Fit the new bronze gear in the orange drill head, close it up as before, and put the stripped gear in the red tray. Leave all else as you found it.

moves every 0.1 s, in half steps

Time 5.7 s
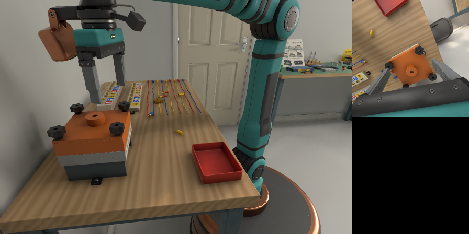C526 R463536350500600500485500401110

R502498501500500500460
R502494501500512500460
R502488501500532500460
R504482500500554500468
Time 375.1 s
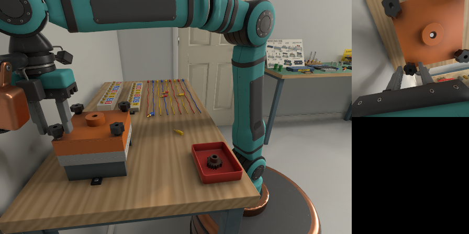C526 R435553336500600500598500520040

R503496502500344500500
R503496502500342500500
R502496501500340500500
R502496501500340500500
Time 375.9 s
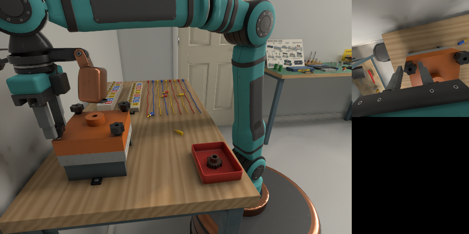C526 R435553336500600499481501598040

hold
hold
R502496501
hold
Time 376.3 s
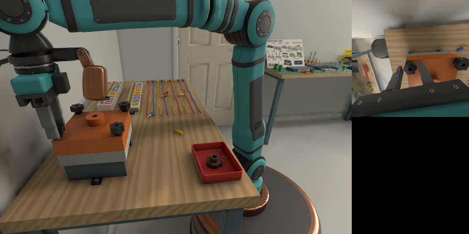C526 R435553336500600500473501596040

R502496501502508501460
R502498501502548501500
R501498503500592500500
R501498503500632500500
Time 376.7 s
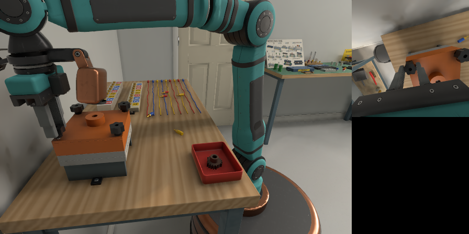C526 R435553336500600500490500599030

R501498503500650500500
R501498503500658500500
R501498503500658500500
R501498503500660500500
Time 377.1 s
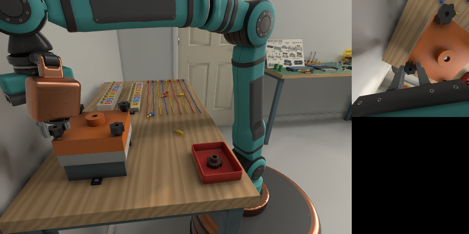C526 R435553336500600500572500570030

R502498504500660500500
R502498504500660500500
R502498504500652500500
R502498504500614500500
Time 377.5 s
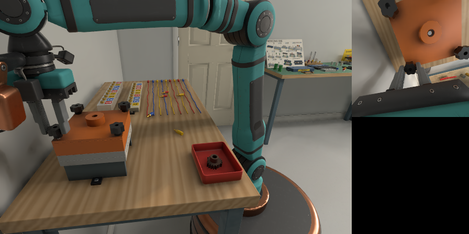C526 R435553336500600500600500495030

hold
hold
hold
hold
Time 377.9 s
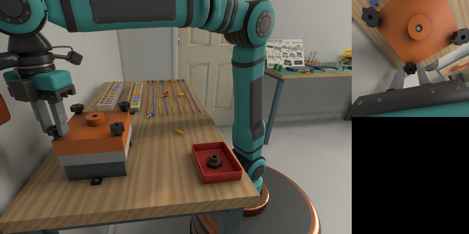C526 R435553336500600500597500475030

hold
R502496501
hold
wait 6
R502498501500492500510
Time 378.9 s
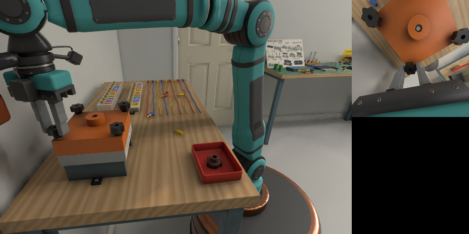C526 R435553336500600500597500475032

R503498502500454500500
R502498504500408500500
R502498504500370500500
R502498504500350500500
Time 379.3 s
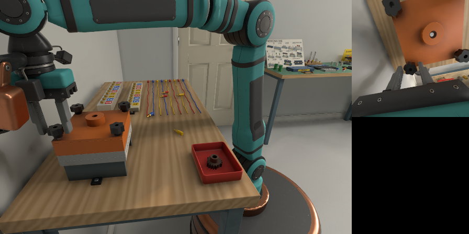C526 R435553336500600500600500510040

R503498502500344500500
R503496502500342500500
R503496502500342500500
R502496501500342500500
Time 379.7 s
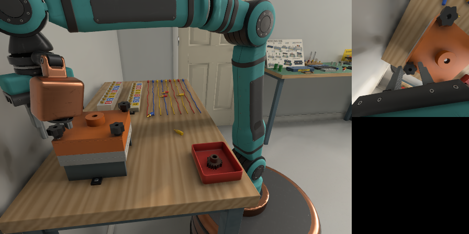C526 R435553336500600500552500586040

R502498501500340500500
R502498501500348500500
R502498501500386500500
hold
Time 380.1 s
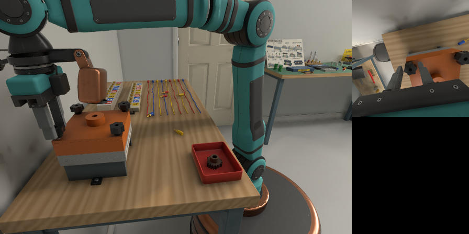C526 R435553336500600499481500598040

hold
hold
R503496502
hold
R503496502500508500460
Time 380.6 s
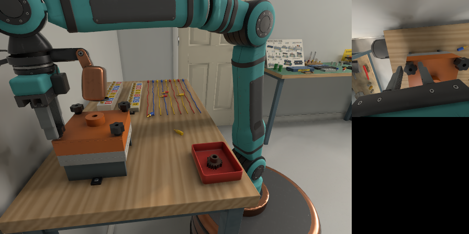C526 R435553336500600500474500596040

R502496501500546500500
R502498501500592500500
R502498501500630500500
R502498501500650500500
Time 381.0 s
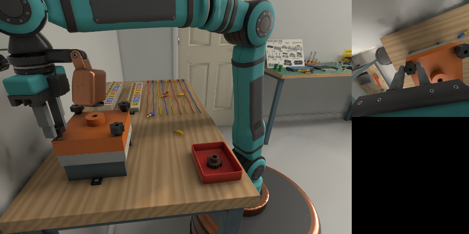C526 R435553336500600500508500600030

R502498501500656500500
R502498501500658500500
R502498501500658500500
R502498501500660500500
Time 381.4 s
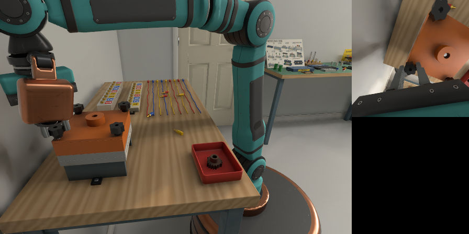C526 R435553336500600500572500570030

R502498501500660500500
R502498501500652500500
R502498501500612500500
R502498501500568500500
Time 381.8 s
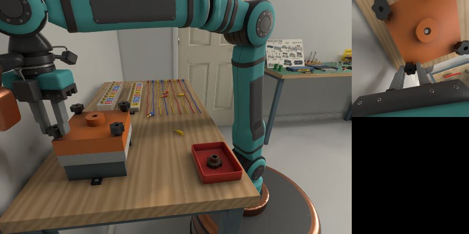C526 R435553336500600500599500487030

hold
hold
hold
hold
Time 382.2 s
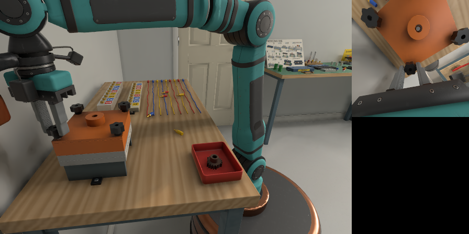C526 R435553336500600500597500474030

R503496502500452500510
R503496502500406500500
R503496502500364500500
R503496502500348500500
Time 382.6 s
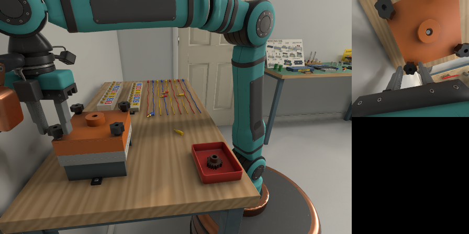C526 R435553336500600500600500509040

R502496501500342500500
R502498501500342500500
R502498501501340498500
R502498501501340498500
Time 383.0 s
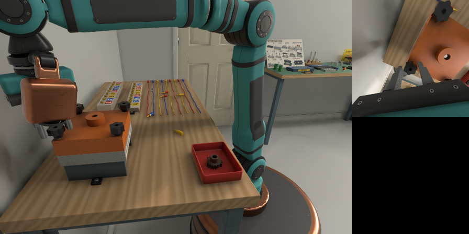C526 R435553336500600500561500580040

R502496501501340498500
R502496501500348500500
R502496504500388500500
R502496504500432500500
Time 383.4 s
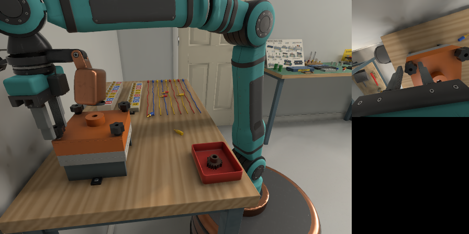C526 R435553336500600500486500599040

hold
hold
hold
hold
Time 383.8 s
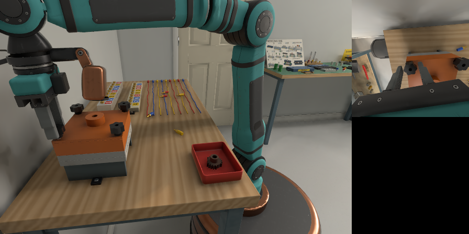C526 R435553336500600500473500596040

R502498501500548500460
R502498501500594500500
R502498501499636502500
R502498501499652502500
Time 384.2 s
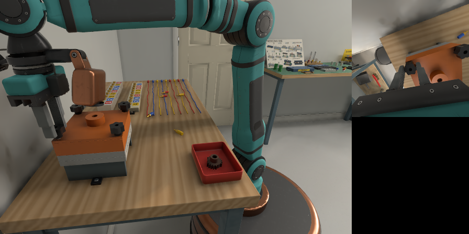C526 R435553336500600500508500600030

R502498501499656502500
R502498501500658500500
R502500501499660502500
R502500501500660500500
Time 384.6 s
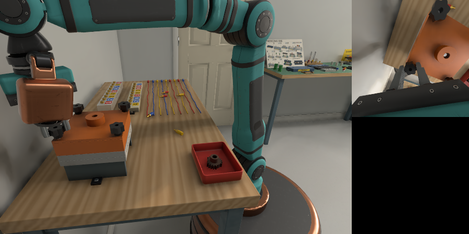C526 R435553336500600500579500562030

R502500501500660500500
R502500501500652500500
R502500501500612500500
R502500501500568500500
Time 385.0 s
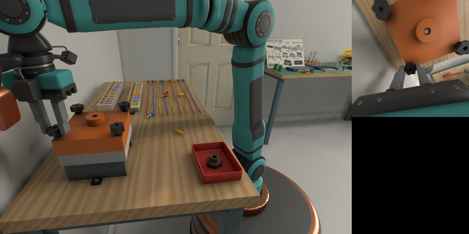C526 R435553336500600500599500487030

hold
hold
hold
hold
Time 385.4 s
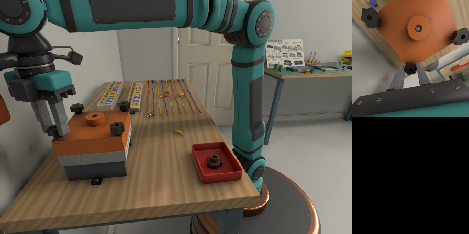C526 R435553336500600500597500474030

R502498501
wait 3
R502498501500454500510
R502500501500410500500
R503498502500368500500
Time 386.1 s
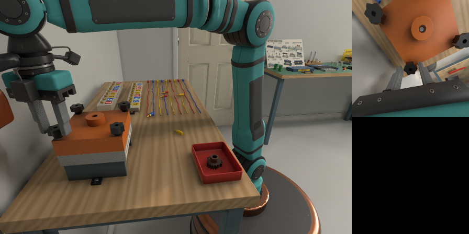C526 R435553336500600500598500482040

R503498502500350500500
R503496502500344500500
R502496501500342500500
R502496501500342500500
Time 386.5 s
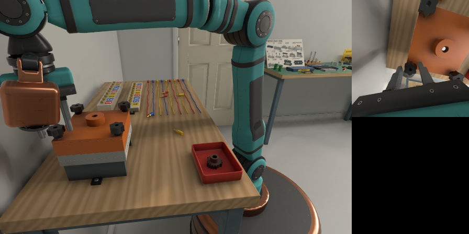C526 R435554336500600500577500564040

R503496502500340500500
R503498502500340500500
R503498502500346500500
R502498501500382500500
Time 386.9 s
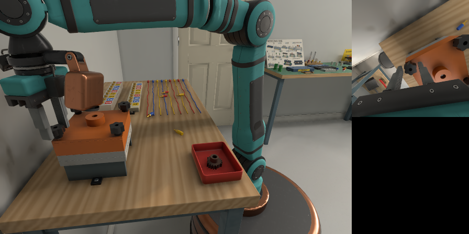C526 R435553336500600500504500600040

hold
R501496503500468500500
hold
hold
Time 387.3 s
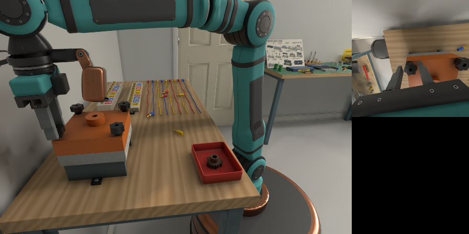C526 R435553336500600500473500596040

hold
R503498502500548500460
R503498502500594500500
R503498502500634500500
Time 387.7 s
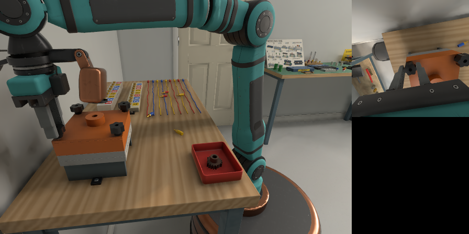C526 R435553336500600500489500599030

R503498502500652500500
R503498502500656500500
R503498502500660500500
R503498502500660500500
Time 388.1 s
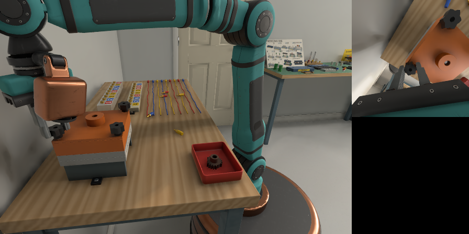C526 R435553336500600500564500577030

R503498502500660500500
R503498502500660500500
R503498502500652500500
R503498502500612500500
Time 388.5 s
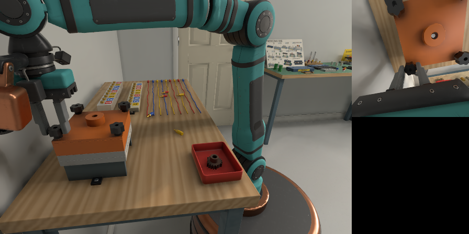C526 R435554336500600500600500504030

R503498502500566500500
hold
R503498502500510500500
hold
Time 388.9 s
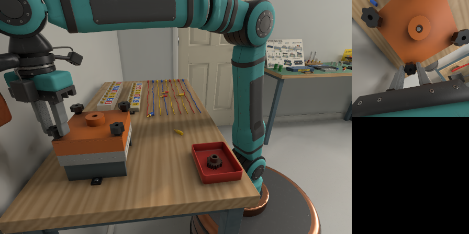C526 R435554336500600500597500476030

hold
hold
R502498501500454500510
R502498501500408500500
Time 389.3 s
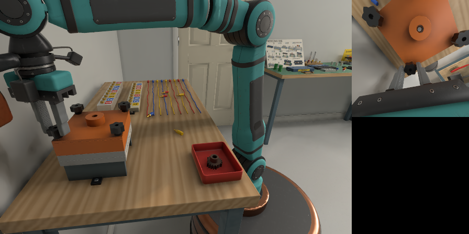C526 R435554336500600500597500478031

R502498501500366500500
R503498502500348500500
R503496502500342500500
R503496502500340500500
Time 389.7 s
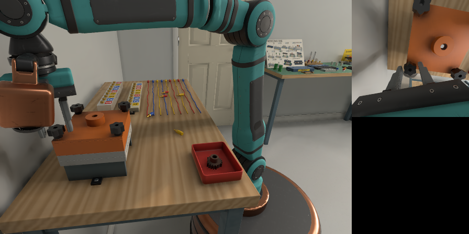C526 R435554336500600500582500557040

R502496501500340500500
R502496501500342500500
R502498501500342500500
R502498501500348500500
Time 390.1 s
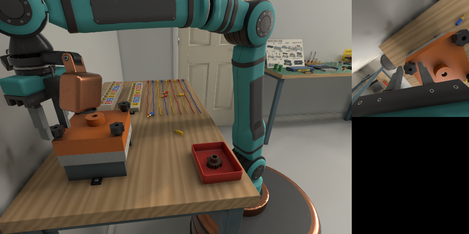C526 R435554336500600500513500599040

R502498501500386500500
hold
R503496502
R503496502
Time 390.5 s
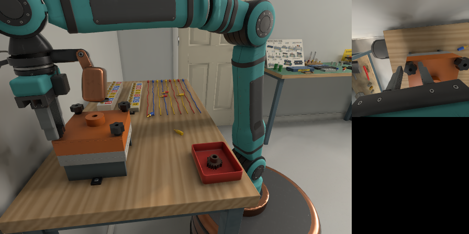C526 R435554336500600500474500597040

hold
hold
R502498501500546500460
R502498501500592500500
R502498501500634500500
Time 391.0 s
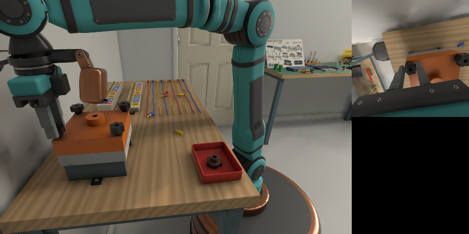C526 R435554336500600500489500599030

R502498501500652500500
R502498501500658500500
R502498501500658500500
R501498503500660500500
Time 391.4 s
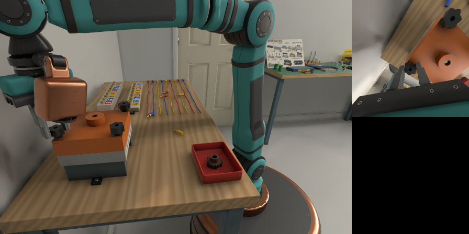C526 R435554336500600500564500577030

R501498503500660500500
R501498503500660500500
R502498501500652500500
R503498502500612500500
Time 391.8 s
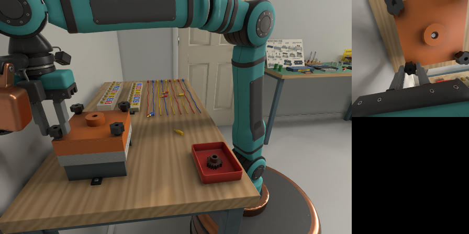C526 R435554336500600500600500504030

R503498502500568500500
hold
hold
hold
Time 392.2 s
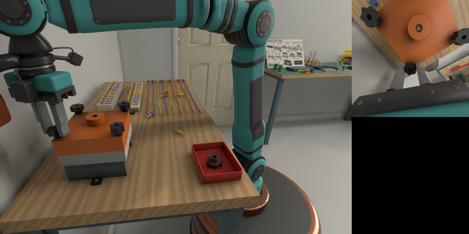C526 R435554336500600500597500475030

hold
R503498502500452500510
R503496502500406500500
R502496501500366500500
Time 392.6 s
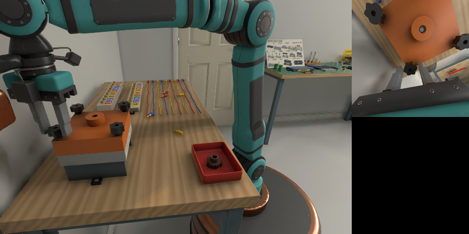C526 R435554336500600500600500491040

R502496501500348500500
R501496503500344500500
R501498503500342500500
R502496504500340500500
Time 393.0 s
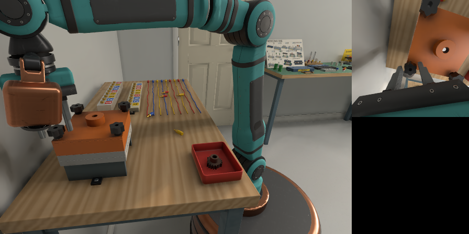C526 R435554336500600500576500565040

R502496501500340500500
R502496501500340500500
R502496501500348500500
R503498502502388501500
